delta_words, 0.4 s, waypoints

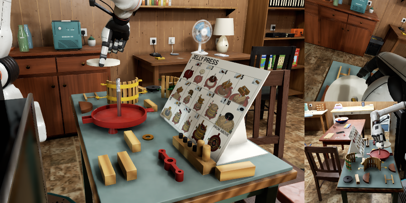R -211 164 1076, -33 94 -4, -15 -1 99, 94, tips 21 -13 176, 21 141 178, 9 64 90, -14 60 80, -31 60 72. Base. Camera 414, 0 31 95, 100 0 0

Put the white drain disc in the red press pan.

R right 73 down 25 near 128 tipnear 1 cw 2 tipleft 1 close 15t502523504i501478503m500500499r500500500l501499501
